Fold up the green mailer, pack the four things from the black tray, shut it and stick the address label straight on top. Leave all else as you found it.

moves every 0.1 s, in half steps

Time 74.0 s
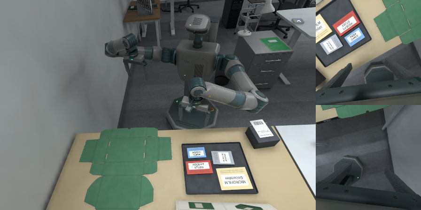C547 R450672476500600500408500540128e401644532 L533688385500600500408500539128e610657391

R503498501 L503498501
R503496501 L503496501
R503490501e501494497 L503492501e497496499
R503484501e501486497 L501484502e497488499
R503474501e501478497 L501474502e497478499
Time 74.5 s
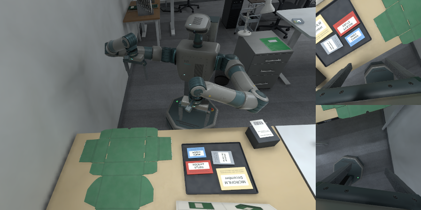C547 R450671476500600500408500539128e401643532 L533687385500600500408500539128e610656391

R504466503e499470498 L503466501e498470501
R504458503e500462496 L503458501e500462500
R503450501e500454496 L503450501e500454500
R503442501e500448496 L504442503e498448501
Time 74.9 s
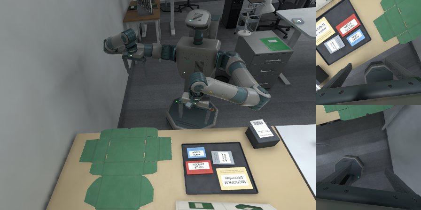C547 R451664476500600500408500539128e401637532 L533680385500600500408500539128e610650391

R503434501e502444495 L504434503e496442500
R503436501e502444495 L503438501e496444500
R503440501e500446496 L503440501e496446500
R503442501e500446496 L503442501e497446499
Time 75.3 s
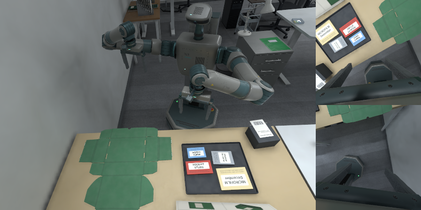C547 R451654476500600500408500539128e401628531 L533670385500600500408500539128e609641391

R503442501e500444496 L503442501e497446499
R503438501e501442497 L503440501e498442501
R503444501e501448497 L503446501e498448501
R503448501e501452497 L503448501e498452501
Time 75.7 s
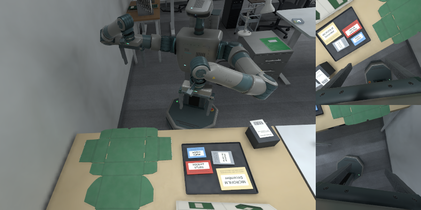C547 R451645476500600500408500539128e401619531 L533661385500600500408500539128e609631391

R503454501e498456496 L503454501e497458499
R503448501e498452496 L501450502e497452499
R504444503e498446496 L502444504e497448499
R504438503e501442497 L504440503e498442501
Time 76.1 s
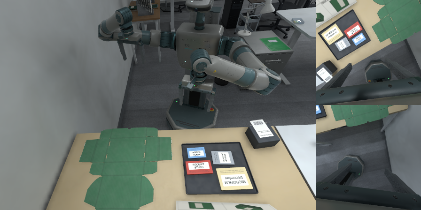C547 R450637476500600500408500539128e401611531 L533653385500600500408500539128e609624391

R504444503e501446497 L504444503e498448501
R503446501e500450496 L503446501e498450501
R503446501e500450496 L503446501e497450499
R503444501e500448496 L503446501e497448499
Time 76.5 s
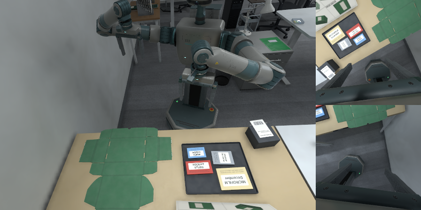C547 R450628476500600500408500539128e401602531 L533644385500600500408500539128e609615391

R503444501e500448496 L503446501e497448499
R504444503e501448497 L504446503e497448499
R503448501e499450498 L503448501e497452499
R503446501e501448497 L503444501e497448499
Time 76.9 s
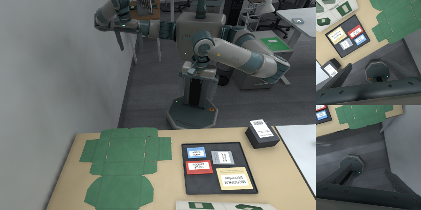C547 R450620476500600500408500539128e401593532 L533636385500600500408500539128e609606391

R503444501e500448496 L503444501e497448499
R503444501e500448496 L503444501e497446499
R504440503e500446496 L504442503e497446499
R504442503e501446497 L504444503e497446499
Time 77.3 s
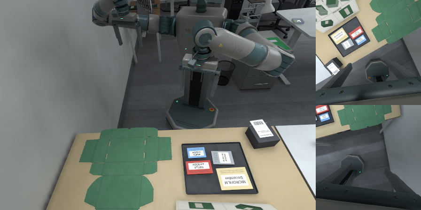C547 R450611476500600500408500539128e401585531 L533627385500600500408500539128e609598391

R504444503e501448497 L504444503e497448499
R503448501e500450496 L503446501e497450499
R503446501e500448496 L503444501e497448499
R503444501e500446496 L503444501e497446499
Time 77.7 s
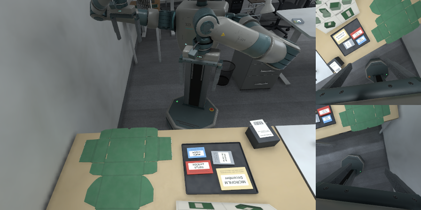C547 R450602476500600500408500539128e401576532 L533618385500600500408500539128e609589391

R503440501e500442496 L504440503e497444499
R504436503e500442496 L504438503e497442499
R504436503e500440496 L504438503e497442499
R504436503e500440496 L503438501e497440499
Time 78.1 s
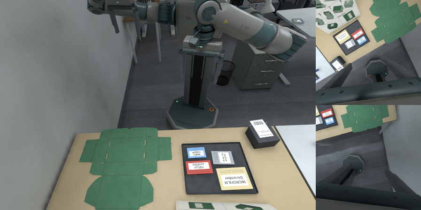C547 R450592476500600500408500539128e401567532 L533609385500600500408500539128e609579391

R503438501e501440497 L503438501e497440499
R503440501e501442497 L503440501e498442501
R503444501e500446496 L504444503e498446501
R504444503e500446496 L504444503e497448499
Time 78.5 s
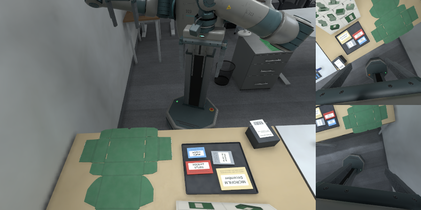C547 R450583476500600500408500539128e401557532 L533600385500600500408500539128e610570391

R505446502e498446496 L503446501e499448498
R505452502e499448498 L503452501e499450498
R504460503e499456498 L503460501e499460498
R503468501e499468498 L504468503e499470498
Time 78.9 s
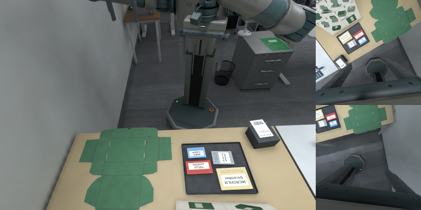C547 R450576476500600500408500539128e401549532 L533592385500600500408500539128e610562391

R503476501 L504476503e500480500
hold
hold
hold
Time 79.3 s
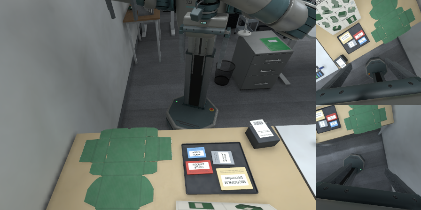C547 R450574476500600500408500539128e401546532 L533590385500600500408500539128e610559391

L503496501
hold
R504496503
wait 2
R507498501
R513502498501502497500
R518508495501504493500
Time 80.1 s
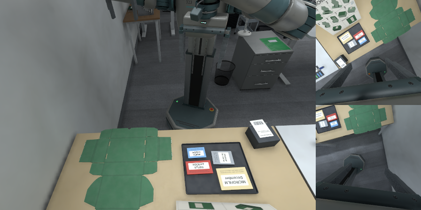C547 R451574476501600500408500540128e401546532 L533590385500600500408500539128e610559391

R526514494502506490500
R534520492504508485500
R544524489504510482500
R552528487507512479500
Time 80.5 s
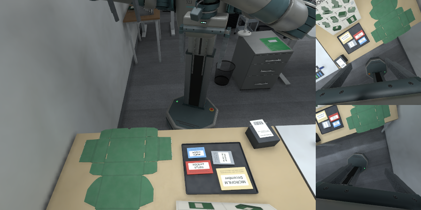C547 R455577474508600502410506543128e401548531 L533590385500600500408500539128e610559391

R561532487507514474500e496532475
R569534485510516470500e495538473
R578536485512520467500e495546471
R585536486515524463500
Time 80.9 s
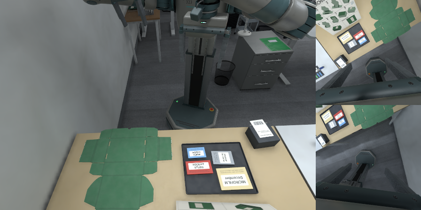C547 R465583472523597506416517552128e400553527 L533590385500600500408500539128e610559391

R592534487519526461500
R597532489523528457500e497554472
R602528489527532455500e497562472
R606524489532536452500e499568471
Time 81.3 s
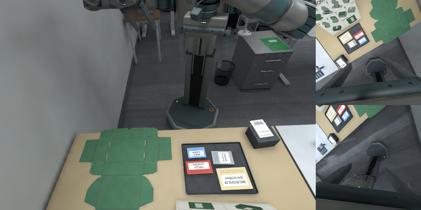C547 R480589469545588512430527566128e400561523 L533590385500600500408500539128e610559391

R608518488536538452500e500568473
R610512487542540450500e500574478
R608506483548542449500e503580479
R605500481554544448500e505584479
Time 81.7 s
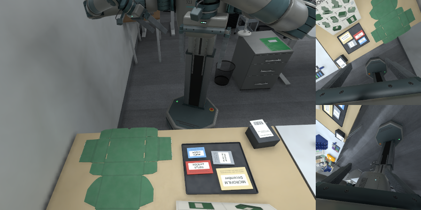C547 R497592467570570517454526585128e400571519 L533590385500600500408500539128e610559391

R600492476561546447500e506586486
R593486471567546446500e508588489
R585484464571546446500e509592495
R575484458576546446500e512596501
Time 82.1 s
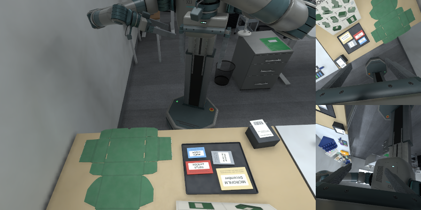C547 R512591463590540516482502598128e401585517 L533590385500600500408500539128e610559391

R564484450581546448500e515598504
R552488443586544448500e518600509
R541494435590542448500e519600515
R529502429594540446500e523600520
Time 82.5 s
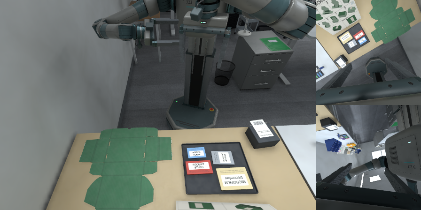C547 R521589454600508503500458591128e403600518 L533590385500600500408500539128e610559391

R518514424596540447500e526598525
R508528422596538447500e527596531
R500540420597536449500e529594535
R492554421597534449500e532590537
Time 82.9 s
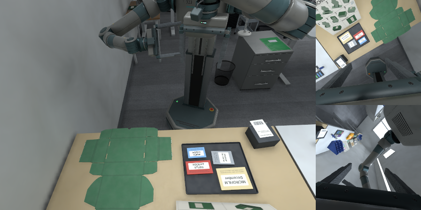C547 R523592441596483479498417556128e407615522 L533590385500600500408500539128e610559391

R487568426597530449500e534588541
R482584433596530447500
R478598439595528448500
R478610448592528451500
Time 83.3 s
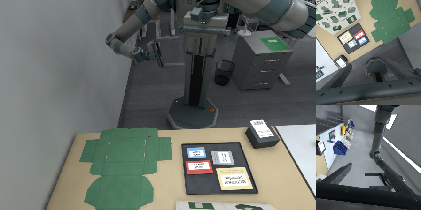C547 R520604429584475452476403508128e412628529 L533590385500600500408500539128e610559391

R479618459590526452500
R480624470587526454500
R481630480583524456500
R483632493579524458500
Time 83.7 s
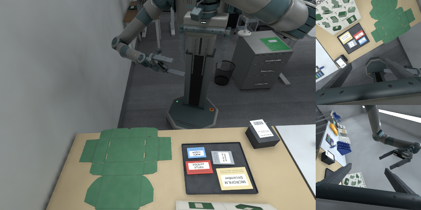C547 R516624423570484431450420468128e418638538 L533590385500600500408500539128e610559391

R486632503574522460500
R490628512571522462500e532540549
R494622519565520465500e529532544
R495614525561520469500e525528541
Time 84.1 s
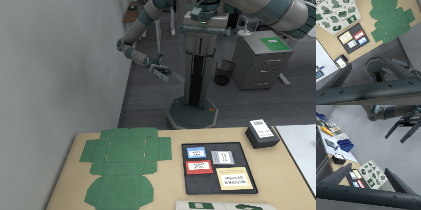C547 R514645424560500420430450448128e424646547 L533590385500600500408500539128e610559391

R497604529555518472500
R500596531550516475500
R503586532545514477500
R503576532537512481500
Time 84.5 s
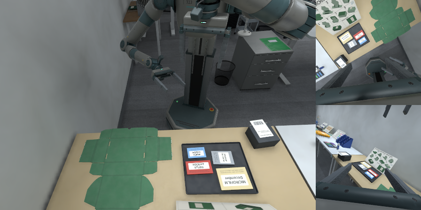C547 R514661428553515417420478445128e428650553 L533590385500600500408500539128e610559391

R504562530532510484500
R504550525526508489500
R504538521521506492500
R503526514513504495500
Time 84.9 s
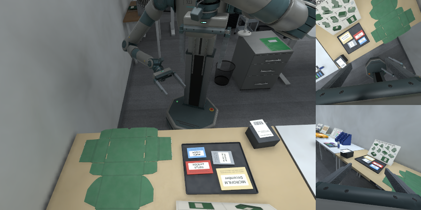C547 R514670433550524417416493447128e430651557 L533590385500600500408500539128e610559391

R503514510507504496500
R503506505504502498500
hold
R501498502
hold
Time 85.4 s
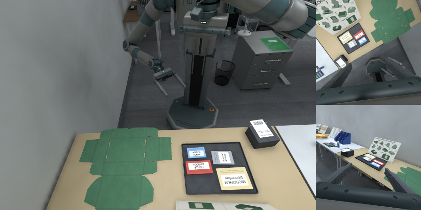C547 R514672434550526417415496448128e431652558 L533590385500600500408500539128e610559391

hold
hold
hold
hold
R504496503
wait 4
